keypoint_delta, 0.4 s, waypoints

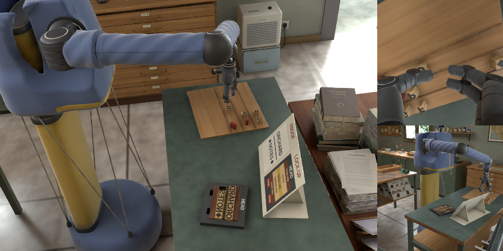R 108 1231 1664, 0 100 -1, 28 1 96, 26, tips 0 -25 159, 15 24 160, -15 24 160. Camera 1289, -5 64 77, 100 7 0

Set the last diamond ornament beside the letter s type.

R514502627517500499488500503t500500500i500501501m500499500
